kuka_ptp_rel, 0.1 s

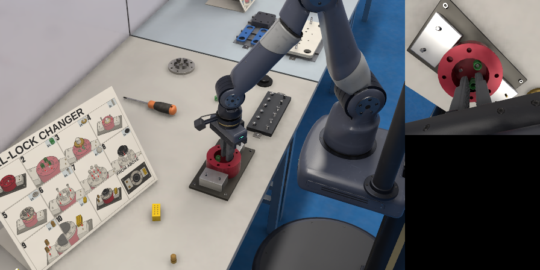R joints -31 33 109 0 38 -28, 366 187 55, 0 0 -100, 86 -51 0, 12. Torso joints 535. Base. Camera 5 1190 1069, 30 -69 -66, -91 -40 0

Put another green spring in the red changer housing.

PTP_REL {A1 -0.03, A2 0.28, A3 0.11, A4 0.00, A5 -0.39, A6 0.03}
GRIP(10.1)
